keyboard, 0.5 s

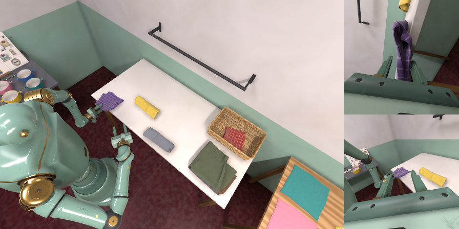R -267 944 458, -34 21 92, 94 -1 35, 48. L -550 1286 825, 64 1 77, -1 100 0, 49. Base. Camera 1288, 5 86 51, 100 -6 0

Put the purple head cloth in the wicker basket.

L> r9 s1 x17
